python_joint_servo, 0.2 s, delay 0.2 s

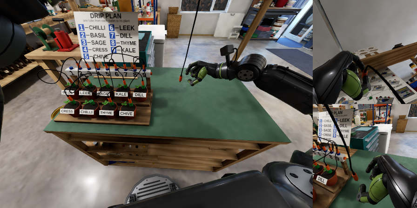R joints 60 82 -48 123 79 -43 65, 477 -244 210, 22 65 -73, 98 -16 15, 20, tips 17 22 106, 17 71 107, 6 43 74, -10 40 66, -21 40 59. L joints 126 -3 -90 57 -20 -26 133, 557 -212 671, 70 -71 -1, 0 1 -100, 2, tips 18 -34 106, 19 -56 108, 7 -45 63, -10 -43 56, -21 -41 51. Torso joints 376. Base. Camera 99 -20 494, 65 -14 -74, -21 -98 0
right.servo_j([1.045, 1.427, -0.845, 2.143, 1.384, -0.745, 1.142])
right.gripper.move(0.020)
right.move_thumb(0.017, 0.022, 0.106)
right.move_index(0.017, 0.071, 0.107)
right.move_middle(0.006, 0.043, 0.074)
right.move_ring(-0.010, 0.040, 0.066)
right.move_little(-0.021, 0.040, 0.059)
left.servo_j([2.202, -0.047, -1.567, 0.992, -0.352, -0.446, 2.323])
left.gripper.move(0.002)
left.move_thumb(0.018, -0.034, 0.106)
left.move_index(0.019, -0.056, 0.108)
left.move_middle(0.007, -0.045, 0.063)
left.move_ring(-0.010, -0.043, 0.056)
left.move_little(-0.021, -0.041, 0.051)
torso.move(0.376)
base.move(0.000, 0.000, 0.000)

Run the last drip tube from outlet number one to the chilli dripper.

right.servo_j([1.045, 1.426, -0.845, 2.146, 1.381, -0.746, 1.146])
right.move_thumb(0.016, 0.022, 0.107)
right.move_index(0.016, 0.072, 0.106)
right.move_little(-0.022, 0.040, 0.058)
left.servo_j([2.202, -0.047, -1.567, 0.993, -0.352, -0.446, 2.323])
left.gripper.move(0.000)
left.move_thumb(0.019, -0.040, 0.103)
left.move_index(0.020, -0.047, 0.102)
left.move_middle(0.006, -0.045, 0.064)
